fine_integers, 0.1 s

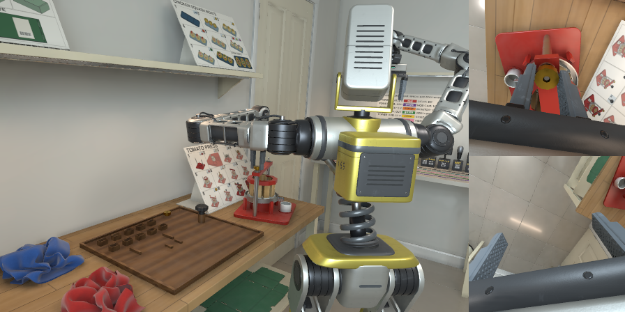R 378 -244 517, 0 0 -100, 0 100 0, 110. L 411 230 224, 0 -1 -100, 64 77 0, 29. Base. Camera -881 429 522, 98 -8 -20, -7 -100 4
37817,-24423,51748,1,31408,4,11000,41111,23010,22419,10669,29507,-73,2856,0,0,0

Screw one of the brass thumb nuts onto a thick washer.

37844,-24398,51745,1,31409,4,11000,41161,23073,22324,10650,29489,53,4356,-3,0,0
